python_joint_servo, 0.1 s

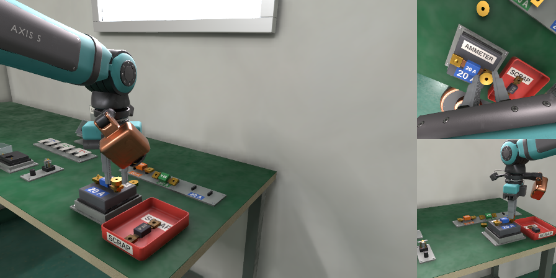R joints 5 0 107 0 73 151, 644 -55 86, 0 0 -100, 41 -91 0, 23. Camera 163 -385 359, 92 24 -31, 27 -96 4
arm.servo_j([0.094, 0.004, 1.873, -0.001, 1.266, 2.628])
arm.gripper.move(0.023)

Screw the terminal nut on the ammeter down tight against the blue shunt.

arm.servo_j([0.095, 0.004, 1.874, -0.001, 1.267, 2.627])
arm.gripper.move(0.034)
